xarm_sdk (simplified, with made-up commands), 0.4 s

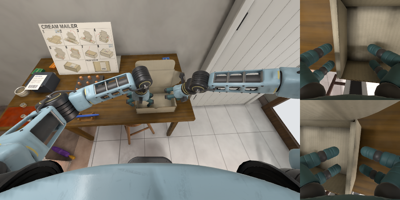R 478 -127 48, 30 31 -90, 14 -95 -28, 33, tips 19 -24 109, 19 24 109, -19 24 109, -19 -24 109. L 437 56 50, 9 12 -99, 6 -99 -12, 60, tips 18 38 120, 19 -38 120, -19 -38 120, -19 47 123. Base. Head 0 58. Camera 123 -1 581, 53 0 -85, 0 -100 0
right.set_servo_cartesian([477.8, -127.4, 48.3, -163.0, -19.1, 2.9])
right.set_gripper_position(249)
right.move_thumb(18.6, -24.5, 109.1)
right.move_index(18.6, 24.4, 108.8)
right.move_middle(-18.6, 24.4, 108.6)
right.move_ring(-18.6, -24.5, 109.2)
left.set_servo_cartesian([436.6, 56.3, 49.6, -173.2, -5.8, 2.9])
left.set_gripper_position(454)
left.move_thumb(18.2, 37.6, 120.1)
left.move_index(18.6, -38.2, 120.1)
left.move_middle(-18.6, -38.3, 119.7)
left.move_ring(-18.6, 47.1, 123.2)
base.move(0.0, 0.0, 0.0)
head.move(0.0, 58.0)

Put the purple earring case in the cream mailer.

right.set_servo_cartesian([458.5, -180.9, 113.7, -172.5, -17.1, 3.1])
right.set_gripper_position(255)
right.move_thumb(18.7, -24.8, 109.2)
right.move_index(18.6, 24.5, 109.4)
right.move_middle(-18.6, 25.2, 109.4)
right.move_ring(-18.6, -25.3, 108.9)
left.set_servo_cartesian([426.1, 112.3, 117.5, -176.1, -13.2, 3.0])
left.set_gripper_position(448)
left.move_thumb(17.9, 37.5, 120.1)
left.move_index(18.6, -37.9, 120.0)
left.move_middle(-18.6, -38.6, 119.7)
left.move_ring(-18.6, 38.8, 120.1)
head.move(-0.1, 57.9)
